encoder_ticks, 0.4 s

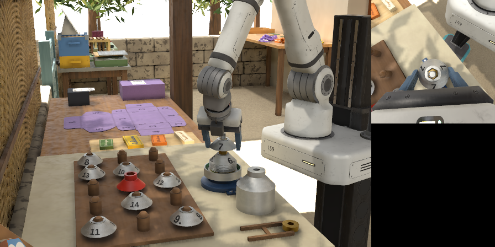R joints -9 24 125 -17 58 -19, 390 -4 110, -38 -32 -87, -65 76 0, 76. Torso joints 509. Camera 1128 961 511, -52 -81 -27, -84 54 -1
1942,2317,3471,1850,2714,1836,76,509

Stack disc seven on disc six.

1942,2360,3479,1839,2663,1855,66,509
